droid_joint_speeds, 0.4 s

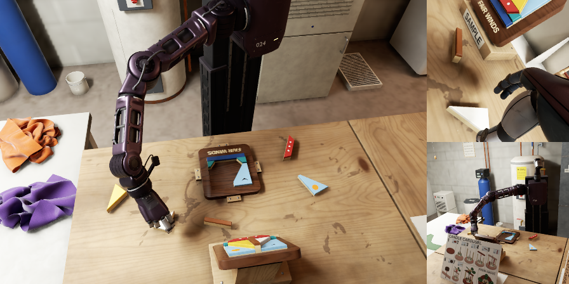R joints 80 76 -111 51 147 -42 -66, 457 -562 61, 1 1 -100, 97 23 1, 57, tips 12 4 105, 20 74 105, 5 74 105, -8 34 55, -18 32 50. Torso joints 720. Base. Camera 858 -613 874, -55 30 -78, 47 88 0

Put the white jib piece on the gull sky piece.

[-0.11, -0.05, 0.09, -0.13, 0.05, -0.06, -0.06, 0.29, 0.000, 0.000, 0.000, 0.000, 0.000, 0.000, 0.000, 0.000, 0.000, 0.000, 0.000, 0.000, 0.000, 0.000, 0.000, 0.001, 0.000, 0.000, 0.000]
